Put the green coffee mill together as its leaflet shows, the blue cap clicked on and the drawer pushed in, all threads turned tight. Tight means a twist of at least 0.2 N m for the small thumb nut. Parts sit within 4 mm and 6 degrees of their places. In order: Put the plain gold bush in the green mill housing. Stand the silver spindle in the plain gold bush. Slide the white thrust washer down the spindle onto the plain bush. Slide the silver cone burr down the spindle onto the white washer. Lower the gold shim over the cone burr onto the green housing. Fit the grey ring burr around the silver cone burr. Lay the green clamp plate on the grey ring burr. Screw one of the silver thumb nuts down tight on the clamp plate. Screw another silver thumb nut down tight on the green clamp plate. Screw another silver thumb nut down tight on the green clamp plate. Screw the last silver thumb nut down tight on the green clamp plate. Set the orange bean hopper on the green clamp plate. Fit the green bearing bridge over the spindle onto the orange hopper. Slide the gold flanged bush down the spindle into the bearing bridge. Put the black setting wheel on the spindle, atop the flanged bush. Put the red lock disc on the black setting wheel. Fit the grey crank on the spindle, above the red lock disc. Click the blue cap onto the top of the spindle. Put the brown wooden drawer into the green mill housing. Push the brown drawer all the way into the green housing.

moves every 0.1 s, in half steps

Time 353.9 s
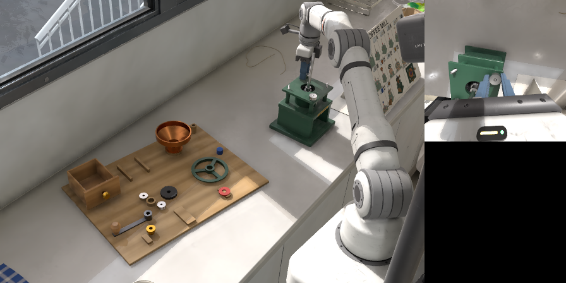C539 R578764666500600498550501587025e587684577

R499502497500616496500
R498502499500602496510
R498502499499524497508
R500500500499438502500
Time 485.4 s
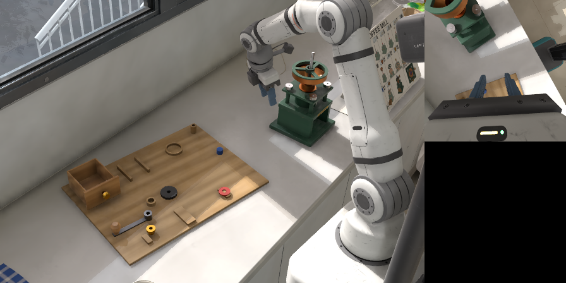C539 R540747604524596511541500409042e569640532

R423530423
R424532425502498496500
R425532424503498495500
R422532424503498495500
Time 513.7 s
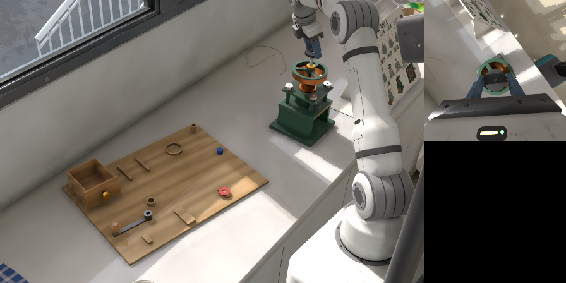C539 R581731650532594512534500406051e581654555

hold
hold
R500500500
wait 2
R501510498
R501522498
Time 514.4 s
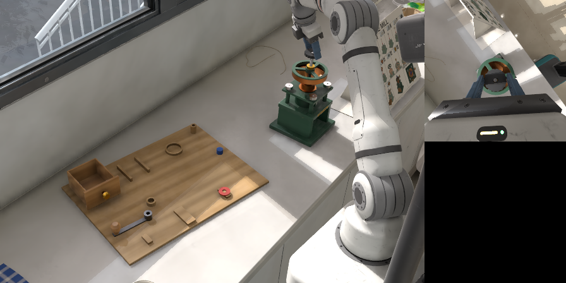C539 R580732650532594512534500406051e581654555

R502536501
R502544501
R500538500
R500524500
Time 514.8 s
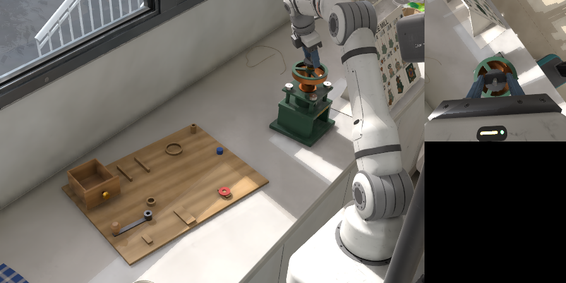C539 R581740650532594512534500406051e581656557

R500512500
R501506498500500500510
R501502498500500500508
hold
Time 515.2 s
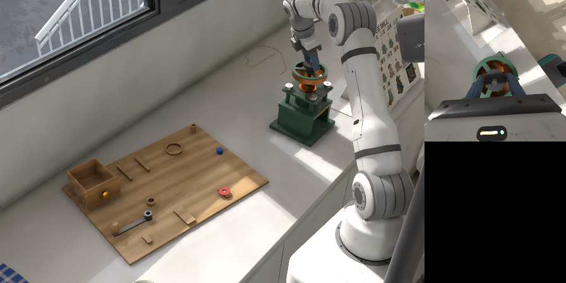C539 R581742650532594512534500406058e581656557

hold
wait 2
R496488500
R490474497
R483450493
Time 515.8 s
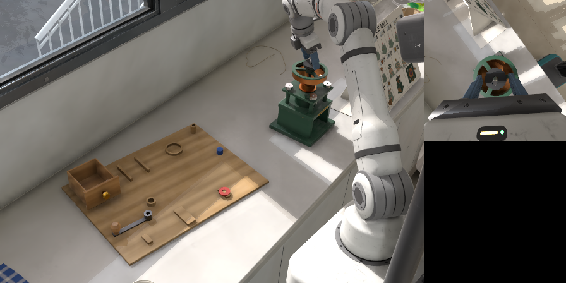C539 R580740650532594512534500406059e580656556

R474436486500502500493
R458452464500506500500
R445486441500512500500
R438520426500516500500
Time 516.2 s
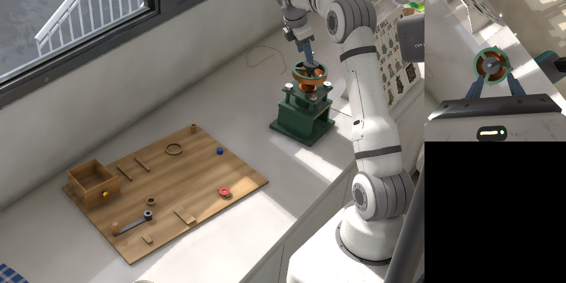C539 R571731643533594511530501405052e577651550

R439542422500518500500
R440552421498520499500
R441554419498520499500
R441554419499518502500
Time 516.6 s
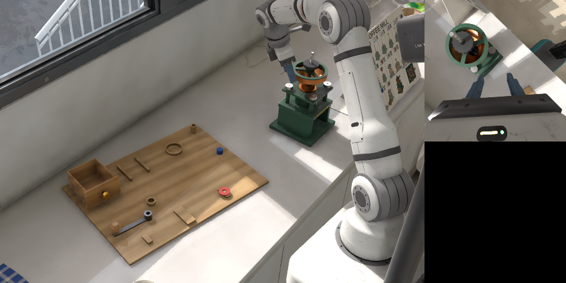C539 R559741626534594506517500401052e571647544

R441552419499518502500
R440552421499518502500
R440554421500520500500
R440554421500520500500
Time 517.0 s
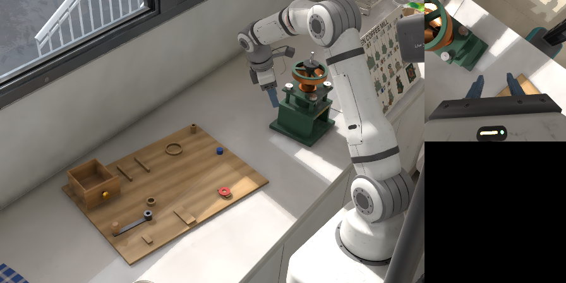C539 R546752609534594502503501400052e565647540

R441552419500518500500
R441552419499518502500
R441552419499518502500
R440554421497518501500
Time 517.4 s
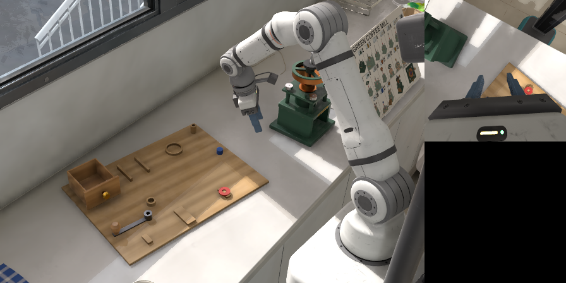C539 R534763592534594497490501401052e557648537

R440554421497520501500
R440554421500520500500
R442554421500520500500
R445562425499518502500
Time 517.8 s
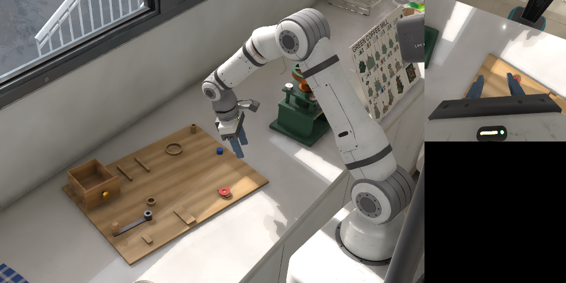C539 R521775576534594492476500403052e547653534

R449570434499514502500
R459572449499508502500
R471566462
R483550477
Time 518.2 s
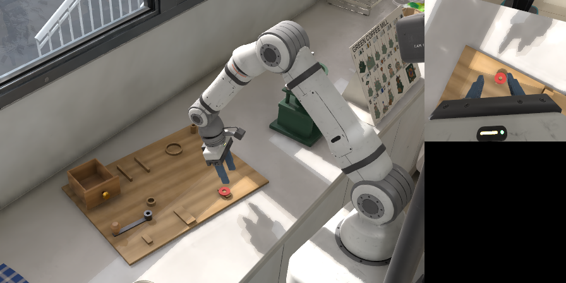C539 R512790564533594489469500405052e537660534

R491532486500500500500
R497518494
R499510497
R498504499
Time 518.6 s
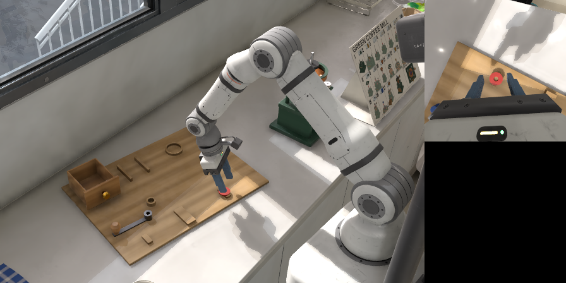C539 R511795562533594489469500405052e534664535

hold
hold
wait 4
R500506500
R500516500
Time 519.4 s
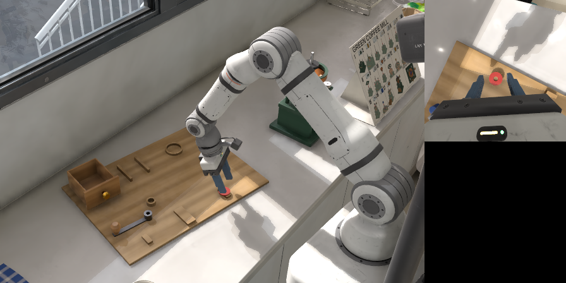C539 R511796562533594489469500405052e534664535

R500524500
R500528500
R500522500
R500516500
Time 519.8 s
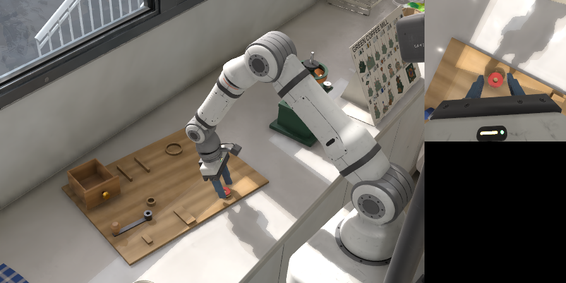C539 R511801562533594489469500405052e532668536

R500508500
R500504500
hold
R500500500500500500460
R500500500500500500460
R500500500500500500460
hold
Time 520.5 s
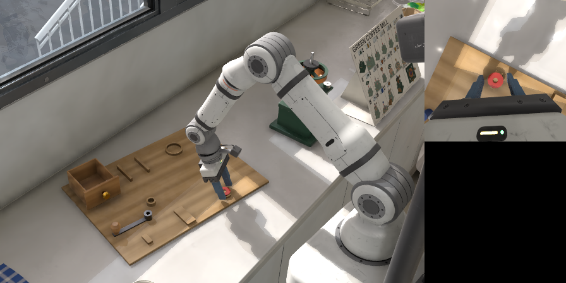C539 R511802562533594489469500405052e531669537

hold
hold
hold
R500498500500500500460
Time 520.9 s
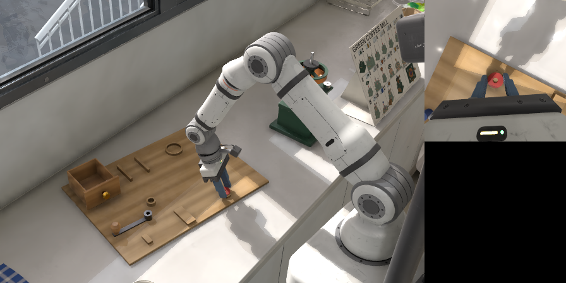C539 R511802562533594489469500405035e531669537

R500498500500500500464
hold
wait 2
R502490501
R502474501
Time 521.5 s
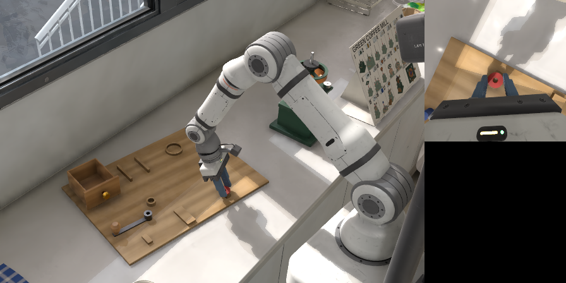C539 R511800562533594489469500405034e531668537

R504450505
R510432515
R524424536500494500500
R538424557500488500500
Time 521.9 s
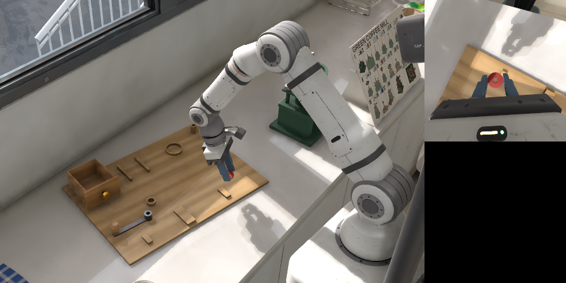C539 R514786568533594490472500404034e538660535

R546428567500484500500
R547430573500484500500
R549432574501484498500
R549434574501486498500
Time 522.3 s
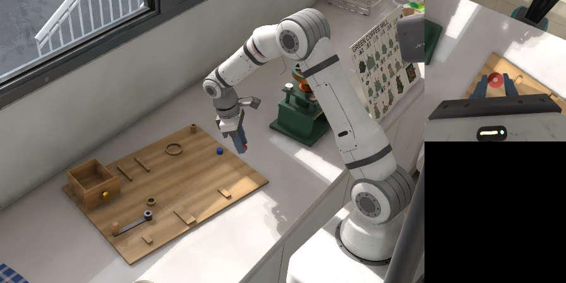C539 R524772583533594494483500401034e549653536

R549434574501486498500
R549432574500486500500
R547432573500486500500
R547432573501484498500
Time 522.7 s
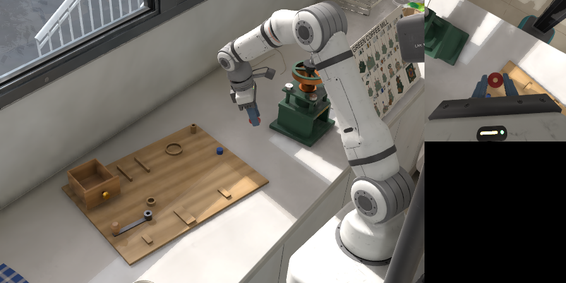C539 R534758598534594497493500400034e558648538

R547434573501484498500
R547434573500486500500
R549432574500486500500
R549432574501484498500
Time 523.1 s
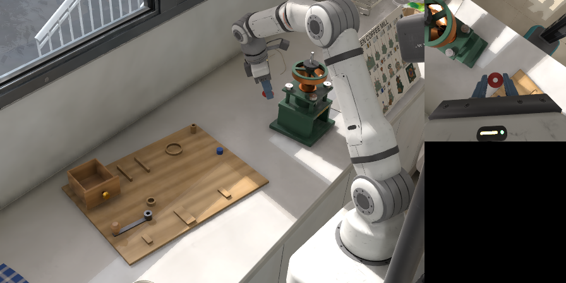C539 R544743614534594501504500400034e565647540

R547434573501484498500
R547434573500486500500
R551436575500482500500
R555442575500480500500
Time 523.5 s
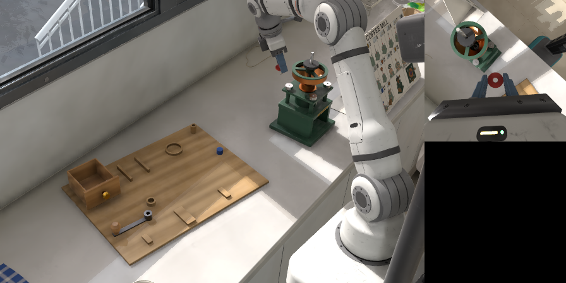C539 R555730629533594505517499401034e570648544

R561458576501486498500
R566474576503494499500
R563494568
R555504554
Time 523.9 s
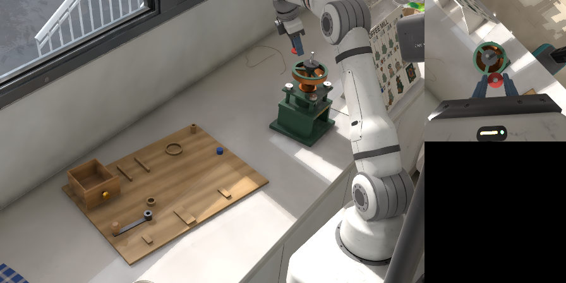C539 R568726644533594507521500402034e575652551

R540510535
R526510523
R514506512
R506502506
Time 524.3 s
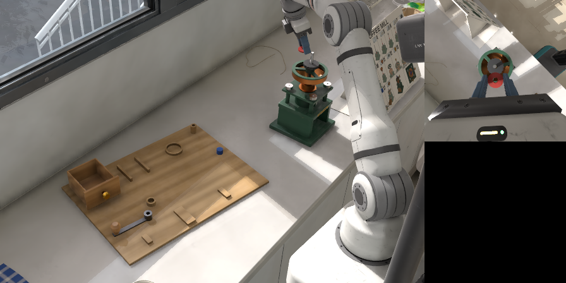C539 R573727649534594508521500402034e577656555

R504500502
hold
hold
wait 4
R503500499
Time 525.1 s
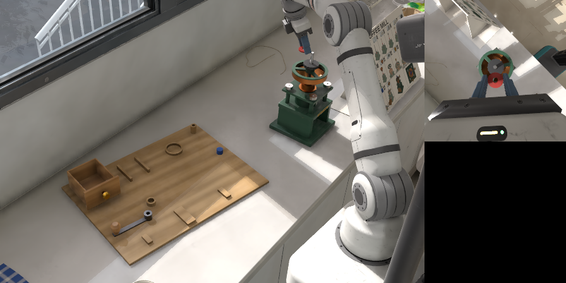C539 R573727649534594508521500402034e577656556

R506500501
R511502501
R512502502
R512502502
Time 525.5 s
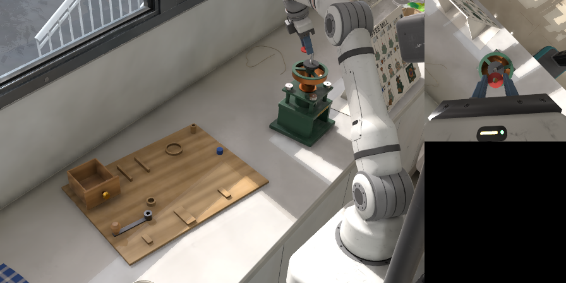C539 R575728649534594508521501402034e578656556

R511502501
R512502499
R512502499
R511502501
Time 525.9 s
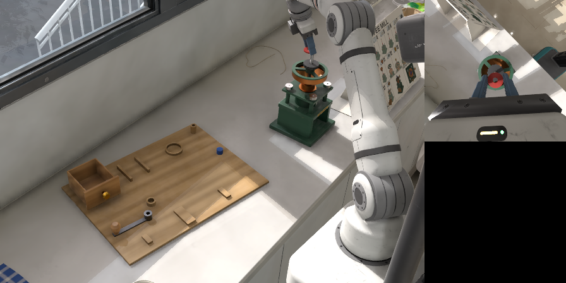C539 R578728649534594508521500402034e579655556

R512502502
R512502502
R512502502
R508504502
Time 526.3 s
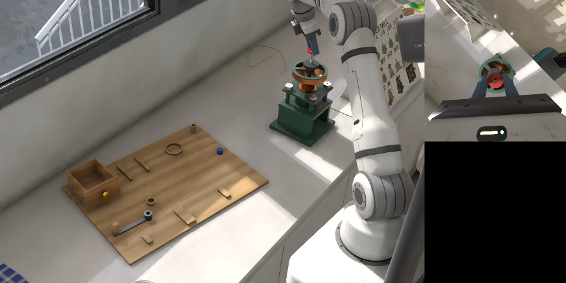C539 R580729650534594508521501402034e580655556

R504508500
R503510499
R500510500
R500510500
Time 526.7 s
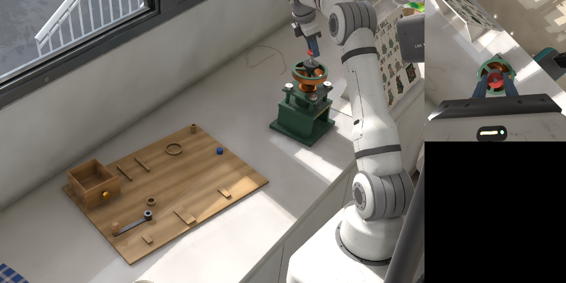C539 R581731650534594508521501402034e581656556

R500508500
R500504500
R500502500
hold
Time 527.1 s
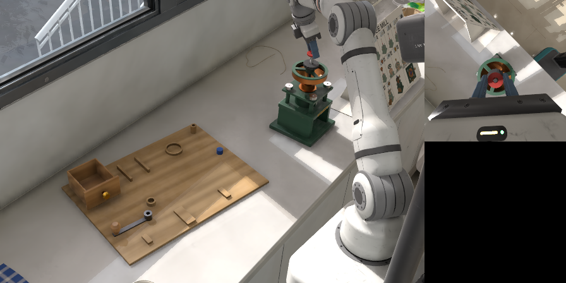C539 R581732650534594508521500402034e580656557

hold
R500500500
R500508500
R500516500
R501526498
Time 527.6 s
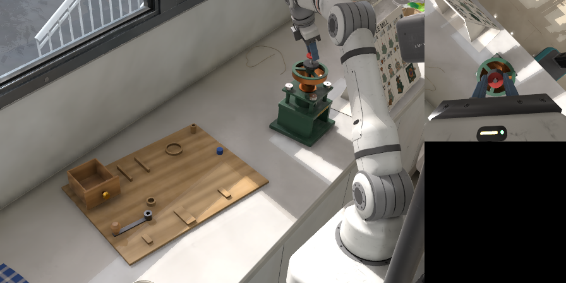C539 R581734650534594508521501402034e580656557

R501532498
R500528500
R500518500
R500508500
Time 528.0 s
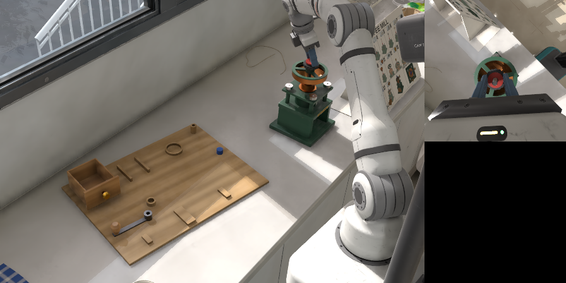C539 R581739650534594508521500402034e580658558

R500504500500500500510
R500502500500500500509
hold
hold
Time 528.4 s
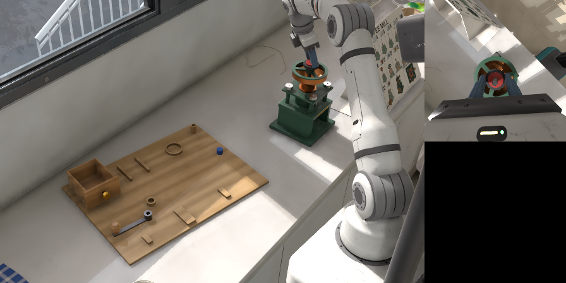C539 R581740650534594508521500402043e580658558

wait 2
R496488498
R490474497
R479450493
R467438485500500500497
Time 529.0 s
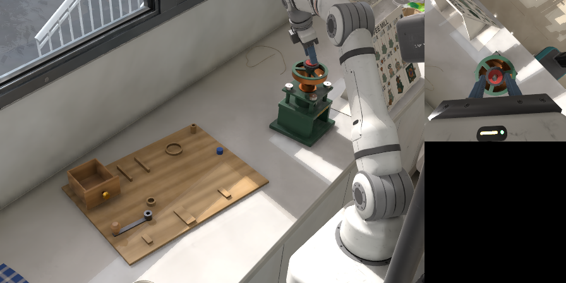C539 R578735649534594508521500402043e579656557

R447458463500508500500
R429492442500518500500
R422522429498522499500
R421532426498522499500
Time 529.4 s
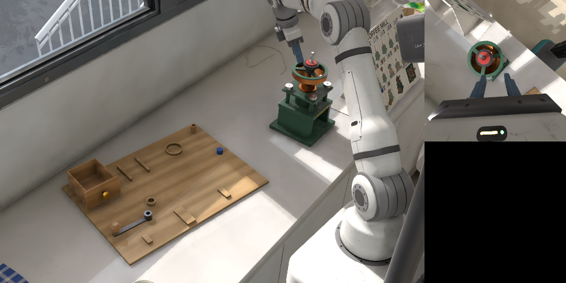C539 R565731639534594504511500401040e574652551

R422536425500522500500
R421536424499522502500
R421538424499522502500
R421538426500522500500
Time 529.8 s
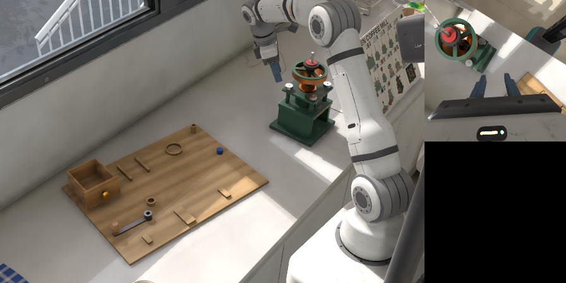C539 R548739623534594499495500400040e567650545

R422538426500522500500
R421536424499522502500
R422536425499522502500
R422538425500522500500
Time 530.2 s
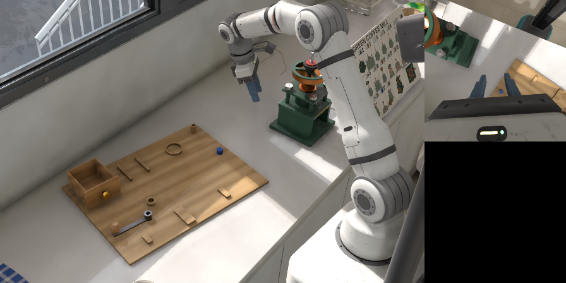C539 R532747607534594494479501402040e559651541

R422538425500522500500
R420536425499522502500
R420536425499522502500
R421538426499522502500
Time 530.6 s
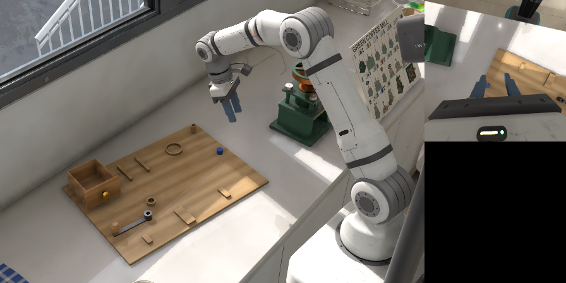C539 R515755591532594488464501407040e550653538

R421538426499522502500
R420536425499522502500
R421536424500522500500
R420536425500522500500
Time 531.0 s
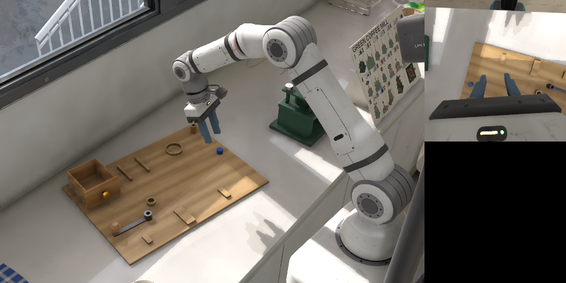C539 R498763575530594483449501414040e540657534

R421536426499522502500
R420536425499522502500
R420538425499522502500
R420538425500522500500
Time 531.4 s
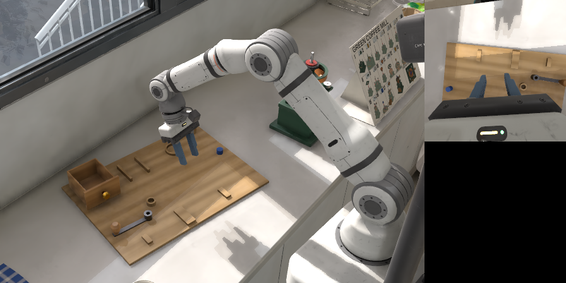C539 R481770560527594478436500423040e530664529

R421538426500524500500
R421540426499524502500
R424548430499522502500
R430556435499518502500
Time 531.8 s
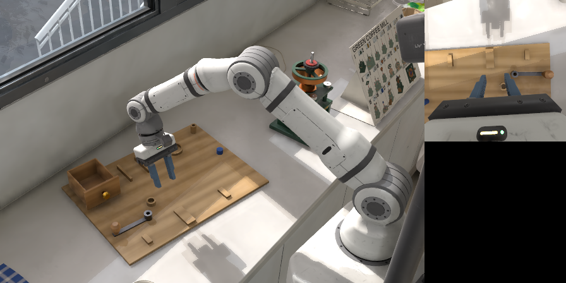C539 R465779544523594474424501435040e520672524

R445564450499512502500
R460564465
R477552479
R488536489
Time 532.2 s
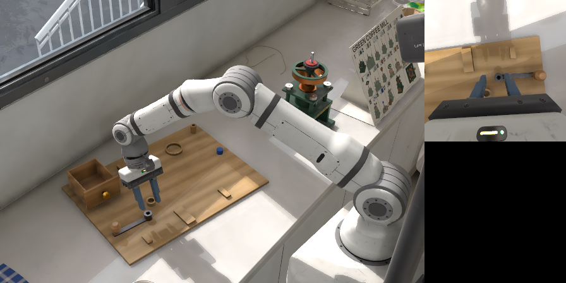C539 R456792536522594473421500439040e513683522

R494518494
R497510496
hold
hold
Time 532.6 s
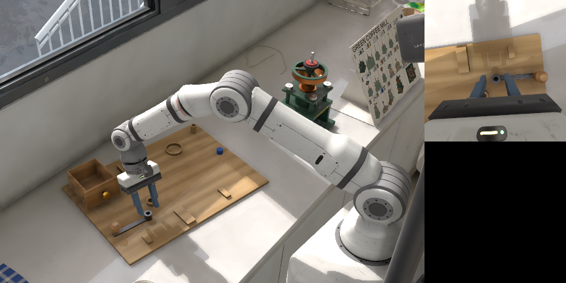C539 R455795535521594473421500439040e512685521

hold
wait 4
R500508500
R500516500
R500524500
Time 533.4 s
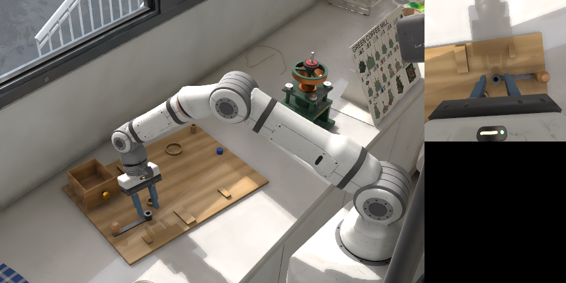C539 R455797535521594473421500439040e511686522

R500528500
R500524500
R500516500
R500508500
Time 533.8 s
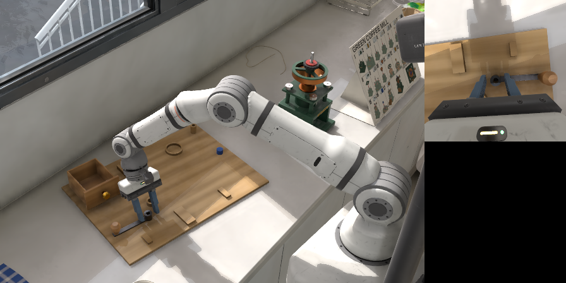C539 R455801535521594473421500439040e510689522

hold
hold
R500500500500500500460
hold
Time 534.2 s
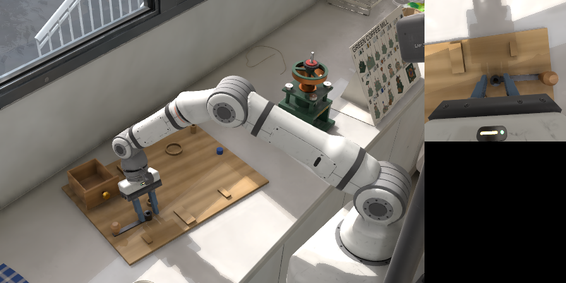C539 R455802535521594473421500439033e510689522

hold
hold
hold
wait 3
R501488498
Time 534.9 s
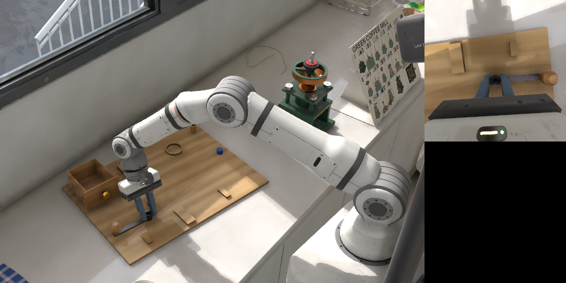C539 R455802535521594473421500439023e510690522

R502472501
R508446506
R518428514500504500500
R534430525500522500500
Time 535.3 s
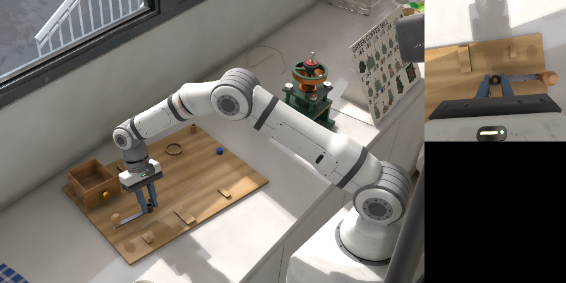C539 R456792537521594473420500439023e513682522

R551440536500540500500
R565446548500552500500
R570444556500554500500
R574444557500554500500
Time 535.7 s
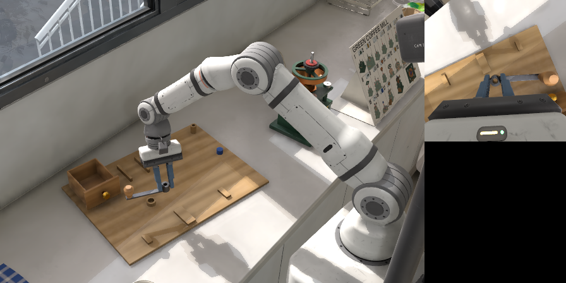C539 R469780546510594468405500469023e525668527

R575444558500552500500
R575444558500552500500
R575444558500552500500
R574444560500552500500
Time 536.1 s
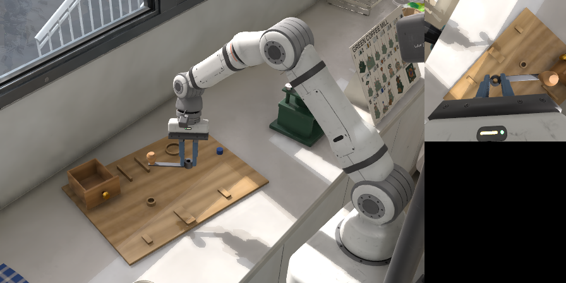C539 R484769559497594466400500508023e541655532

R574446560500552500500
R574446560500554500500
R576448561500554500500
R575448563500554500500
